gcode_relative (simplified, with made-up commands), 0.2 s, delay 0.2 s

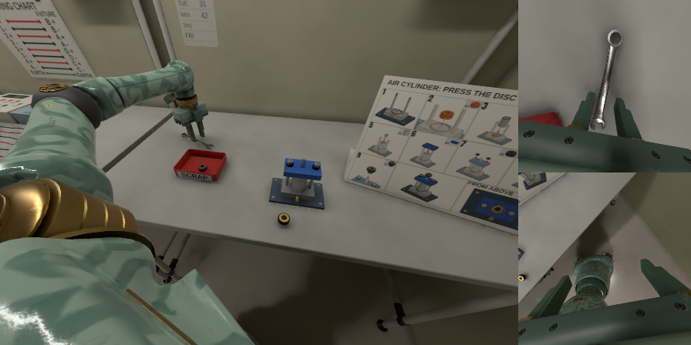R 464 -227 263, 0 0 -100, 0 -100 0, 110. L 460 625 29, 1 0 -100, 100 10 1, 32. Base. Head 42 44. Camera 182 55 394, 54 48 -69, 67 -75 0

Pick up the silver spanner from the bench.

T2 G91 G1 X0.2 Y-0.1 Z-4.7
